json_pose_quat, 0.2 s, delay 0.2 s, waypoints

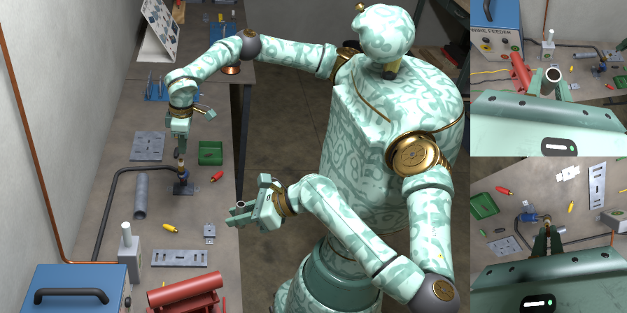R 563 -119 255, 0 0 -100, 22 98 0, 8. L 474 228 311, 76 -32 -57, -39 -92 0, 24. Base. Camera 634 945 1067, -17 -77 -62, -98 17 5
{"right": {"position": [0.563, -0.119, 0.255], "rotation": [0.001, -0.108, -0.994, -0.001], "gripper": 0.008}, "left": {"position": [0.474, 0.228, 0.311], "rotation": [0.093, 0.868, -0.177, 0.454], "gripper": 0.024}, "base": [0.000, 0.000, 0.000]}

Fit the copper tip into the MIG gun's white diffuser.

{"right": {"position": [0.569, -0.127, 0.252], "rotation": [-0.001, -0.107, -0.994, 0.001], "gripper": 0.000}, "left": {"position": [0.473, 0.228, 0.312], "rotation": [0.094, 0.868, -0.179, 0.454], "gripper": 0.014}, "base": [0.001, 0.000, -0.001]}
